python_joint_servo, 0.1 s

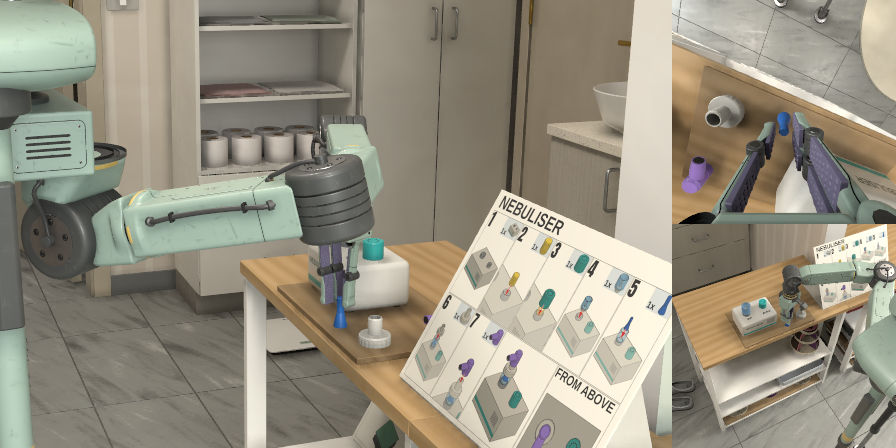R joints 53 102 -84 118 -77 90 -132, 645 54 65, 0 0 -100, -31 95 -1, 22. Torso joints 588. Camera -118 -1419 624, 44 86 -26, 89 -45 2
arm.servo_j([0.923, 1.779, -1.463, 2.062, -1.341, 1.569, -2.305])
arm.gripper.move(0.022)
torso.move(0.588)

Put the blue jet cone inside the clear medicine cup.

arm.gripper.move(0.008)
